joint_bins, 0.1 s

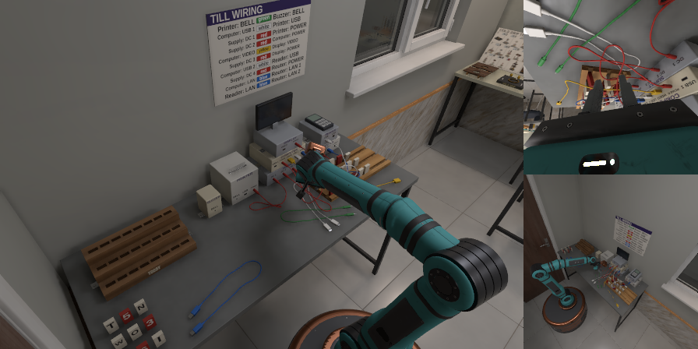R joints -5 -16 122 -27 53 58, 568 -39 927, 41 -33 -85, 66 75 2, 29. Camera -261 519 1807, 71 -29 -64, -38 -93 0

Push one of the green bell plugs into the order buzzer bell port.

132 129 129 120 136 151 67
